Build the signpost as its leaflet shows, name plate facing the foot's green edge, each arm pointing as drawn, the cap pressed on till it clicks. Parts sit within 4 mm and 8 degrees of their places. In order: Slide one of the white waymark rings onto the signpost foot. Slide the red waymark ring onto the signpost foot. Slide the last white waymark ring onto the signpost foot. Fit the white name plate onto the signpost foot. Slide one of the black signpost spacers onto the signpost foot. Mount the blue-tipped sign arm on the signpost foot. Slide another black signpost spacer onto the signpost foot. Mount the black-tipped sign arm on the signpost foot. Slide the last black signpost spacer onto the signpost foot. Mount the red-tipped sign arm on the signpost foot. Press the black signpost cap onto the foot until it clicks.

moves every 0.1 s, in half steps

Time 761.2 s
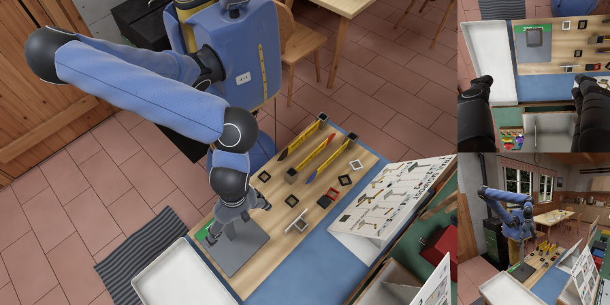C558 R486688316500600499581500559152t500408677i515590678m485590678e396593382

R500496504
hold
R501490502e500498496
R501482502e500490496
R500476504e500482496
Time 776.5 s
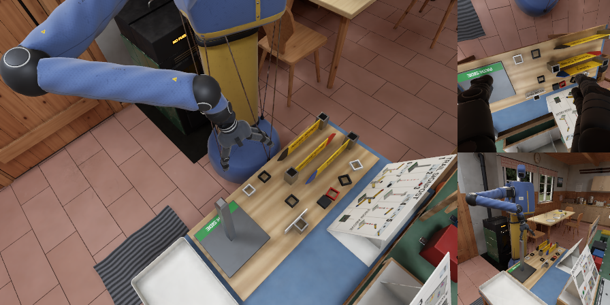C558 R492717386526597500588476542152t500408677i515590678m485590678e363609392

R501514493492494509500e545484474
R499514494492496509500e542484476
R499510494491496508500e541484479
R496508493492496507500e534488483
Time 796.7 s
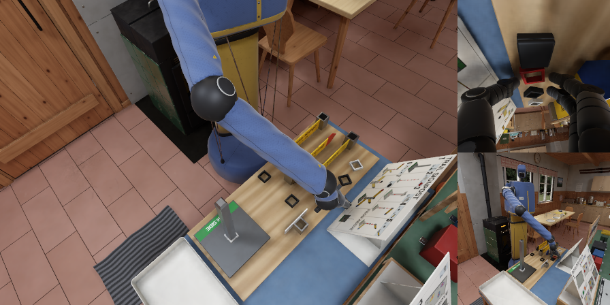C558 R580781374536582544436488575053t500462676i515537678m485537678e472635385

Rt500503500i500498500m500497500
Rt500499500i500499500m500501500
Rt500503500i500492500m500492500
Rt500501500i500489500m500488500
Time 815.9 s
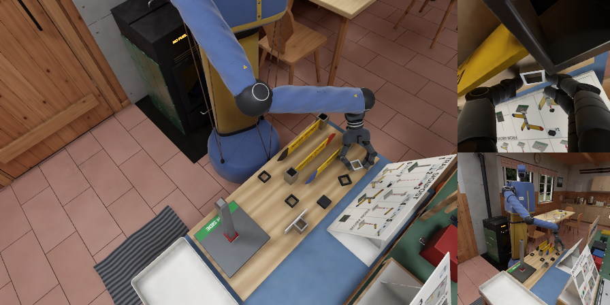C558 R610781405515582445599488508042t500468676i515532678m485532678e498668412

Rt500510500i500489500m500489500
Rt500500499i500498499m500502500
Rt500503497i500495497m500502498
Rt500507496i500492496m500500498
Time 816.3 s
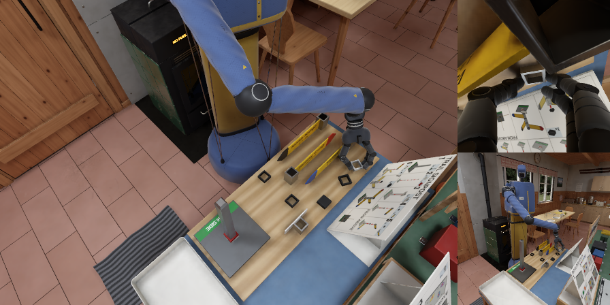C558 R610781405515582445599488508036t500471676i515531678m485527677e498668412

R497500502
Rt500506499i500491498m500497500
Rt500505499m500499500
Ri500490498m500499500
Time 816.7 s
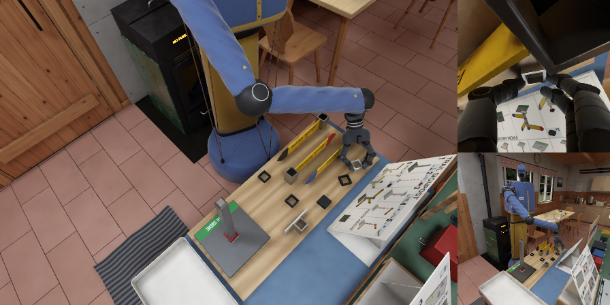C558 R610781405515582445599488508033t500472676i515532678m485524676e498668412

Rt500507499i500489498m500499500
Rm500498500
R497494502t500508498
R497466502i500488498m500498500e508488498
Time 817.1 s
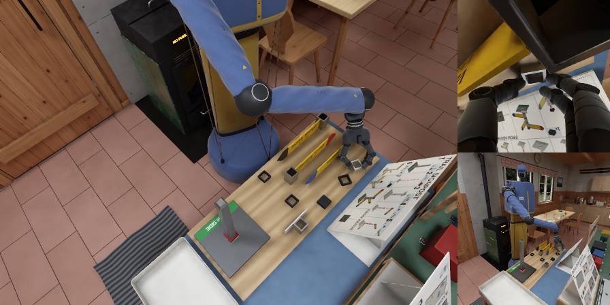C558 R609780405515582445599488508032t500473676i515531678m485522676e498668412

R496438500t500507498m500499500e503480489
R486436496500498500500t500505498i500489497m500501500e496478484
R478450489500496500500t500507498i500488497m500501500
R467462482500494500500t500508498m500499500
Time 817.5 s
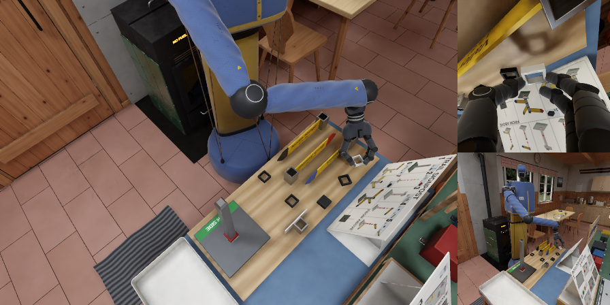C558 R606768403517582446599487511032t500472676i515531679m485522676e494664407

R456466474498492501500i500488497
R439456465498490501500
R426446459500490500500e425456441
R418442457501490502500t500507498e418450441
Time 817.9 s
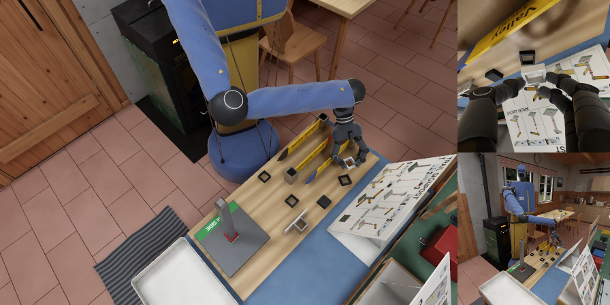C558 R593757395521582447597487519031t500473676i515531679m485521676e479658396

R418442457501490502500t500508498e415452447
R420442456500490500500e412452453
R421440457500492500500e412452458
R419440458501492502500e410454463
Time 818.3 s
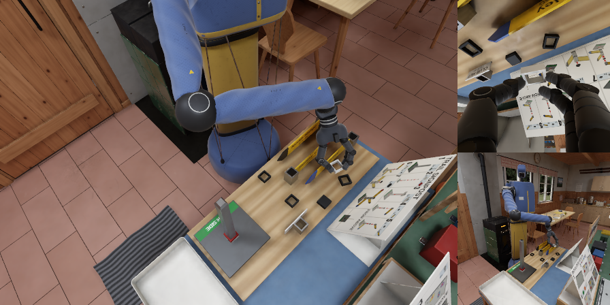C558 R575744385525582448596487526031t500472676i515531679m485521676e459647385

R419440458501492502500e409454469
R421438457500494500500e407452474
R421438457500494500500e406454480
R419438458500494500500e404456485
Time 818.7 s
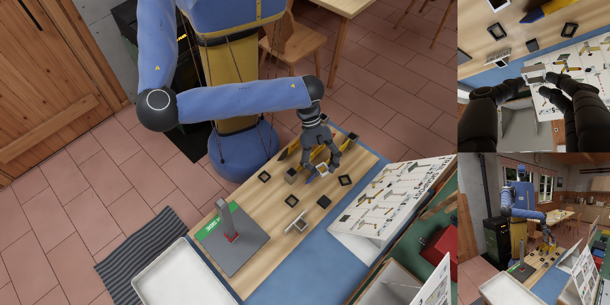C558 R560733377527582449594488530031t500472676i515531679m485521676e437636379

R420440460501496502500e408456488
R422438459501496502500e409458494
R422438459500494500500e402460500
R422438459500494500500e398458502
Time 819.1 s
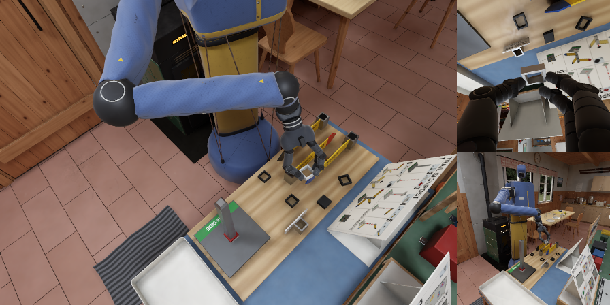C558 R541718366529582451593488535031t500473676i515531679m485521676e414625377

R420440460500494500500e402460509
R420440460500494500500t500507498e405460515
R420438460t500506498i500489497m500501500
R423438461502496499500t500507498i500488497
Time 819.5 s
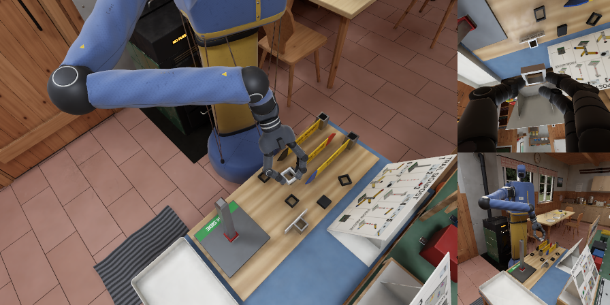C558 R524704357531582452591488538031t500472676i515531679m485521676e392615380

R420442460500494500500i500489497
R419442458500494500500i500488497
R417444459501494502500t500504499i500491498m500502501e416466531
R416446458500494500500t500503499i500492498m500503501
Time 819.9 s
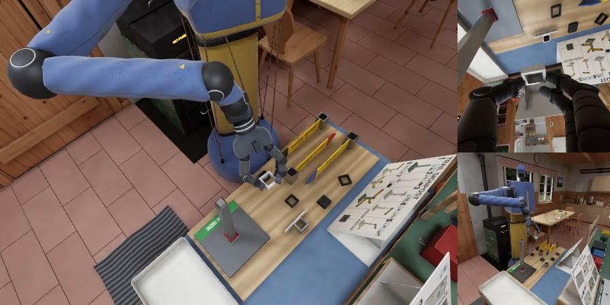C558 R508693349533582453590488542032t500472676i515531679m485522677e370607388

R416450458500494500500
R411458456500494500500
R410462454502494499500e429486545
R407472454502494499500e432490546
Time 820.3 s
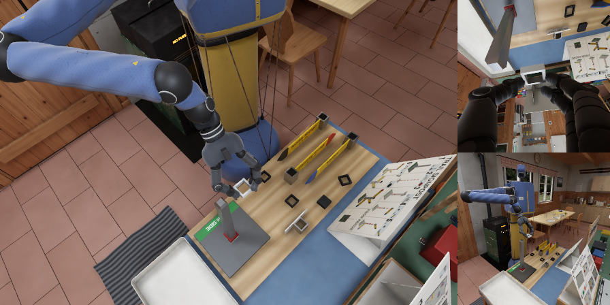C558 R487682337535582456587488547034t500471677i515531678m485524677e351603399

R409482457500494500500e439496543
R426492466500494500500e459502533
R446500478500496500500e472504520
R472502491
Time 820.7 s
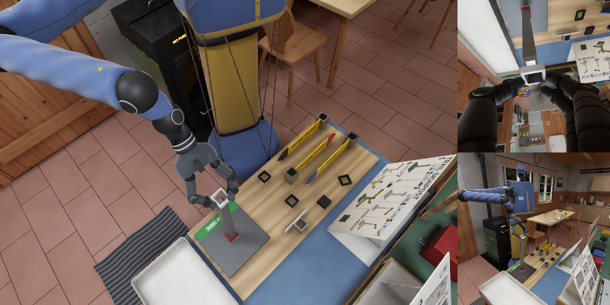C558 R472681330537582457586488550034t500471677i515531678m485524677e339602409

hold
R499500503
hold
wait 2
R501500502
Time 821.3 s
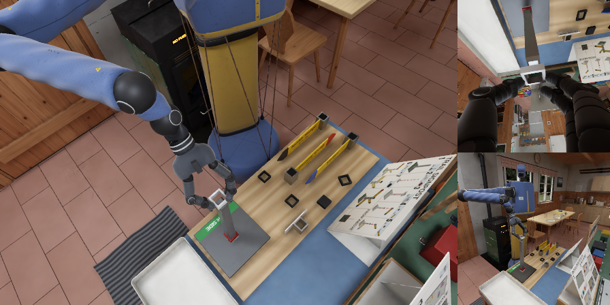C558 R472681330537582457586488550034t500471677i515531678m485524677e338601409

hold
hold
hold
R498516505
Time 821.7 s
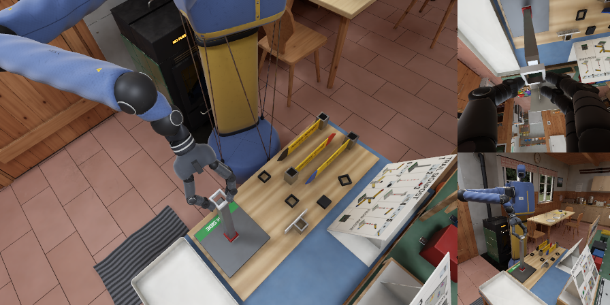C558 R472681330537582457586488550034t500471677i515531678m485524677e338602409

R500534504503502501500
R499538503
R498534501
R497540504
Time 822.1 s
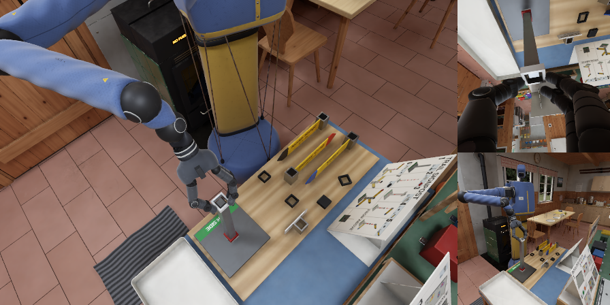C558 R472688330536583458586488549034t500471677i515531678m485524677e339605408

R497550504
R498566501e516526488
R498582501t500505499
R499588503t500506498i500492498m500499499
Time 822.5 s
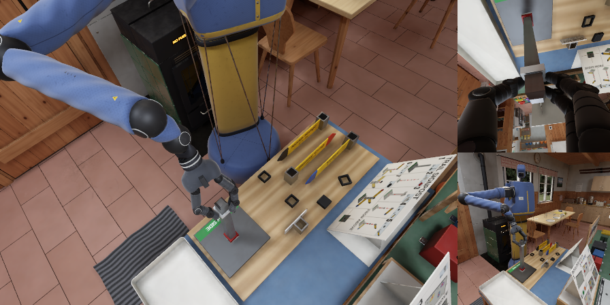C558 R472704330536583458586488549034t500471677i515530678m485524677e340610408

R497590504t500505499i500493499m500501500
R497590504499500498500t500506499m500499500e520544491
R497590504t500507498i500492498e520542491
R497590504t500508498i500491498m500498500e522542490
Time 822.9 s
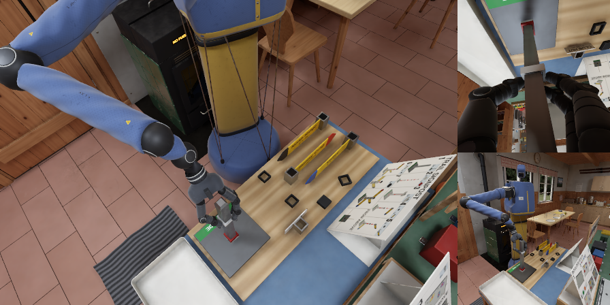C558 R472724330536583458586488549033t500472677i515531679m485524677e342619408

R499590503i500490497m500498499
R499590503t500509497i500489497m500498499
R497588504i500488497m500498499
R497588504e531546489
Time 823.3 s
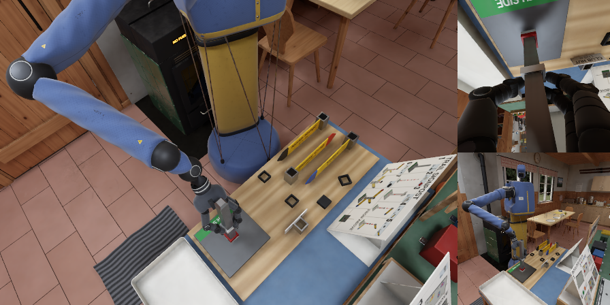C558 R472745330536583458586488549032t500472676i515531678m485522676e346629407

R499590503e534544488
R499586503
R497578504
R499562503499500498500
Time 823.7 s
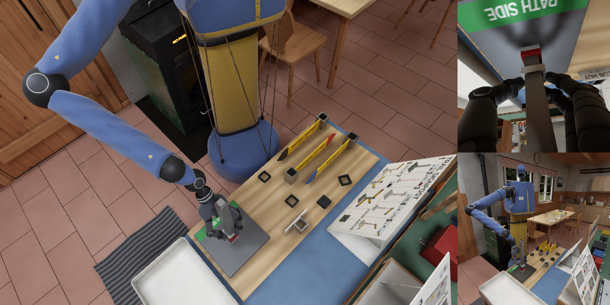C558 R472764331536583458586488549031t500472676i515531679m485521676e350638407

R499540503t500507498i500491498
R499520503t500502499i500497499
Rt500499500i500501500m500501500
Rt500498500i500502500m500502500
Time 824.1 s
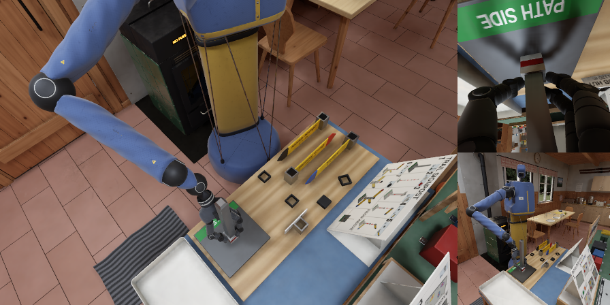C558 R472770331536583458586487549033t500471676i515531679m485521676e352641407

Rt500497500i500503500m500504500
Rt500496500i500504500m500505500
Rt500490500i500508500m500514501
Ri500505499
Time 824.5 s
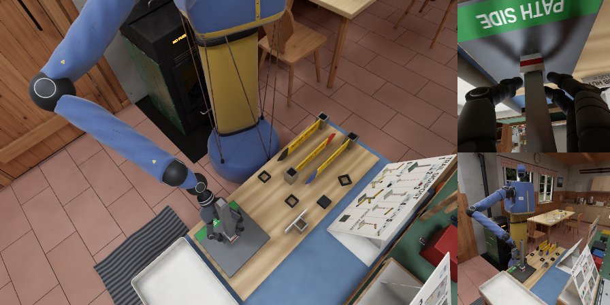C558 R472769331536583458586487549044t500466677i515536679m485527676e352641407

Rt500494500m500511501
Rm500506501
hold
hold
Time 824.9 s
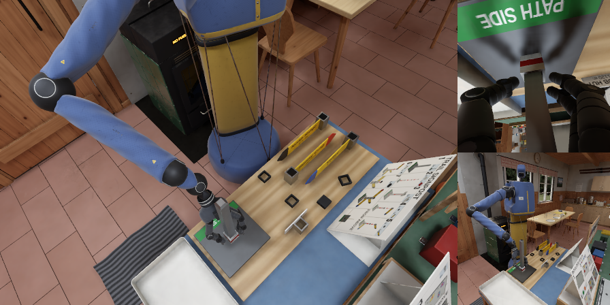C558 R472769331536583458586487549056t500460676i515539678m485538678e352641407

R476488527t500498500i500501500m500502500
R457478550i500502500m500502500e465482520
R456476560500504500500e465480520
R473478554503508501500t500501500i500500501m500500501
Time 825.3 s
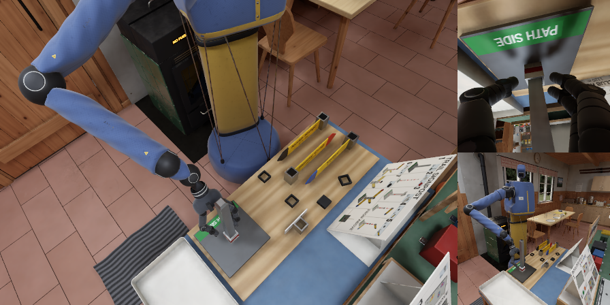C558 R466766337536583458586488549059t500459676i515540678m485540678e344637412

R500490541504514503500t500501500i500499500
R526502526505520504500t500503500i500497500m500497500
R550508524507526505500
R561506527508532507500t500503500i500497500m500496500
